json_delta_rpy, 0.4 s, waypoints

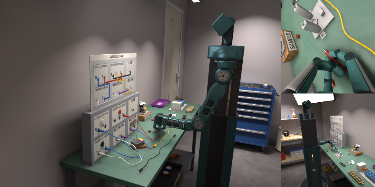R -77 -436 875, -61 -19 -77, 73 23 -64, 20, tips 0 29 106, 9 5 149, -13 7 152. Base. Camera 1483 82 1504, -89 -40 -21, -41 91 3

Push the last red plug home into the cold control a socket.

{"arm": {"position": {"x": 58.6, "y": 22.8, "z": 134.1}, "rotation": {"roll": -3.6, "pitch": 10.5, "yaw": 3.7}, "grip": 0.03, "thumb": {"thumb_x": 0.0, "thumb_y": 0.1, "thumb_z": -0.1}, "index": {"index_x": -12.0, "index_y": -5.0, "index_z": -7.8}, "middle": {"middle_x": 12.8, "middle_y": -5.4, "middle_z": -6.3}}}
